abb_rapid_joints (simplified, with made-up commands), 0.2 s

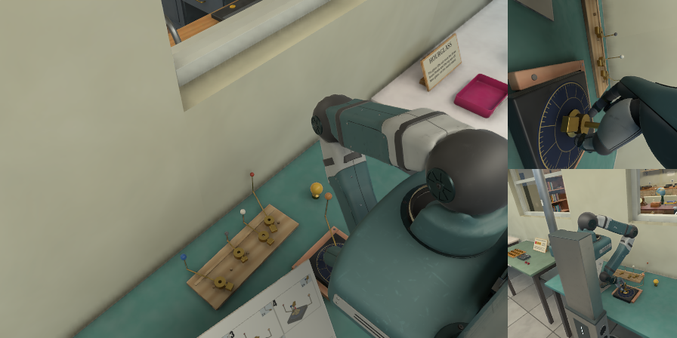R joints 21 109 121 -100 -49, 256 -91 56, 17 -55 -82, 96 28 1, 20, tips 15 23 124, 15 71 125, 6 45 63. Torso joints 953. Base. Camera -6 458 1062, 49 -46 -74, -71 -71 -3
MoveAbsJ [20.8,109.1,121.0,-99.7,-48.9], v10, fine, tool0;
g_MoveTo 20.4;
Set_thumb [15.0,22.5,124.5];
Set_index [15.4,71.0,125.5];
Set_middle [6.3,44.8,62.6];
Set_torso [953.3];
Set_base [0.0,0.0,0.0];

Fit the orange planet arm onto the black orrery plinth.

MoveAbsJ [19.5,105.6,126.0,-99.7,-46.7], v150, fine, tool0;
g_MoveTo 35.1;
Set_thumb [15.1,11.9,124.4];
Set_index [15.5,81.2,125.5];
Set_middle [6.3,44.2,69.5];
